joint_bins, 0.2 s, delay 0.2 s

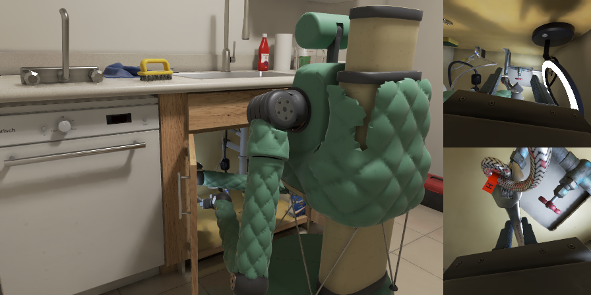R joints 31 -3 -50 70 -66 -55 38, 930 143 258, 99 -14 -2, 8 66 -74, 21. L joints -18 19 -15 122 -8 -38 17, 592 194 162, 88 -14 -45, 20 98 9, 60. Torso joints 283. Base. Camera -735 932 906, 82 -50 -28, -52 -85 1

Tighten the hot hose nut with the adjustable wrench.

124 130 134 136 130 132 146 0 128 128 128 128 128 128 128 140 128 128 128 128
